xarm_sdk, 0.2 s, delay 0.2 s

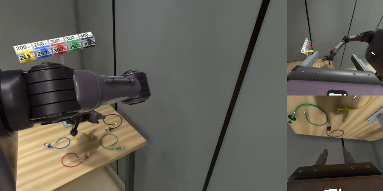R 559 -397 141, 54 -60 -59, 75 66 2, 50. L 457 115 613, -10 -98 -18, -99 10 3, 110. Base. Camera -333 -239 875, 76 -33 -57, -37 -93 5
right.set_servo_cartesian([559.0, -396.8, 141.0, 178.4, 53.8, 130.2])
right.set_gripper_position(384)
left.set_servo_cartesian([457.2, 114.8, 612.9, 171.3, -79.8, -87.0])
left.set_gripper_position(850)
base.move(0.0, 0.0, 0.0)

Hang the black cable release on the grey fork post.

right.set_servo_cartesian([565.2, -405.9, 87.3, 179.3, 49.1, 113.5])
left.set_servo_cartesian([457.0, 114.7, 613.0, 171.1, -79.8, -86.8])
base.move(0.1, -0.1, 0.0)
